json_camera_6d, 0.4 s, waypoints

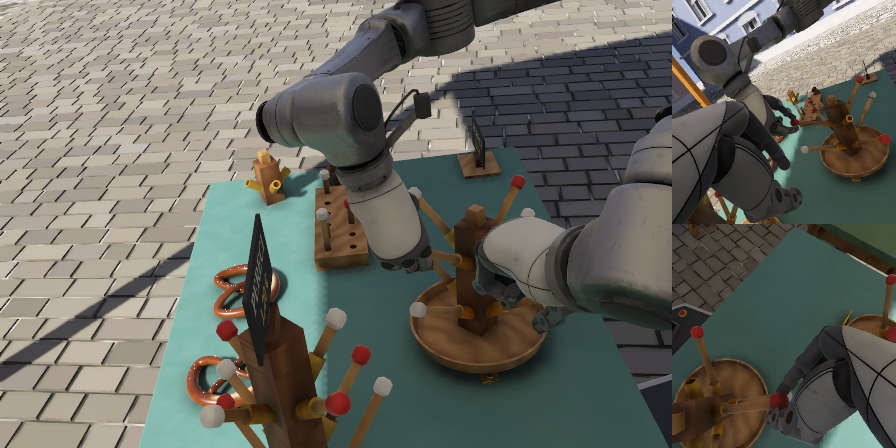R 107 34 881, 29 32 90, 26 88 -40, 6, tips 16 35 134, 17 65 135, 7 49 68, -11 47 60. L 185 78 664, 12 63 77, 53 61 -59, 12, tips 15 -31 134, 16 -71 136, 7 -47 80, -11 -44 71. Base. Camera 772, -13 -83 -54
{"right": {"position": [0.107, 0.034, 0.881], "rotation": [0.921, -0.351, -0.170, 0.261, 0.879, -0.399], "gripper": 0.006, "thumb": [0.016, 0.035, 0.134], "index": [0.017, 0.065, 0.135], "middle": [0.007, 0.049, 0.068], "ring": [-0.011, 0.047, 0.060]}, "left": {"position": [0.185, 0.078, 0.664], "rotation": [0.841, -0.478, 0.256, 0.527, 0.613, -0.589], "gripper": 0.012, "thumb": [0.015, -0.031, 0.134], "index": [0.016, -0.071, 0.136], "middle": [0.007, -0.047, 0.080], "ring": [-0.011, -0.044, 0.071]}, "base": [0.000, 0.000, 0.000]}

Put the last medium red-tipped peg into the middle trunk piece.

{"right": {"position": [0.111, 0.035, 0.887], "rotation": [0.922, -0.351, -0.160, 0.262, 0.874, -0.408], "gripper": 0.000, "thumb": [0.019, 0.047, 0.130], "index": [0.019, 0.052, 0.131], "middle": [0.007, 0.049, 0.068], "ring": [-0.011, 0.046, 0.060]}, "left": {"position": [0.185, 0.079, 0.664], "rotation": [0.841, -0.477, 0.256, 0.527, 0.612, -0.589], "gripper": 0.013, "thumb": [0.015, -0.031, 0.134], "index": [0.016, -0.070, 0.136], "middle": [0.007, -0.047, 0.080], "ring": [-0.011, -0.044, 0.071]}, "base": [0.000, 0.001, 0.000]}
